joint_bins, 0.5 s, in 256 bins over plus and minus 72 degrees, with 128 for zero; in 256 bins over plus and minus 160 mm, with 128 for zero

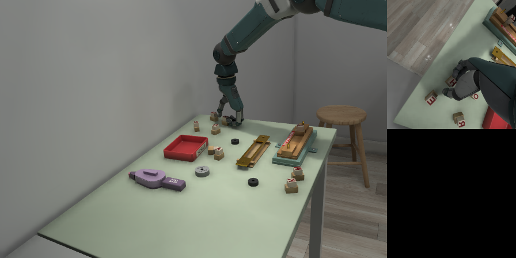R joints 33 67 57 56 167, 622 -377 26, 56 -21 -80, -75 28 -60, 24, tips 15 31 124, 23 69 98, 5 72 104. Torso joints 652. Base. Camera 313 731 473, 33 -86 -39, -94 -32 -10

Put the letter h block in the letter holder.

128 128 128 128 128 0 130 145 125 128 128 128 128 128 128 128 128 128 128
